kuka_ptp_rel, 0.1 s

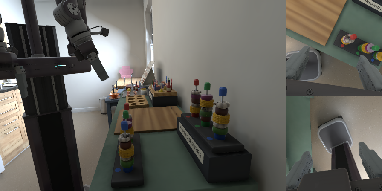R joints -17 8 33 124 0 16 32, 309 -115 231, 0 0 -100, -26 -97 0, 94. L joints -19 17 18 125 -49 32 -41, 360 178 266, 10 39 -91, 97 -26 0, 94. Torso joints 888. Base. Camera 921 -23 317, -81 55 -23, 57 82 -4

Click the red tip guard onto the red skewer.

R: PTP_REL {A1 -0.01, A2 -0.44, A3 0.52, A4 -0.28, A5 -0.01, A6 0.20, A7 0.02}
L: PTP_REL {A1 -0.51, A2 -0.71, A3 -0.39, A4 0.95, A5 0.44, A6 0.23, A7 0.05}
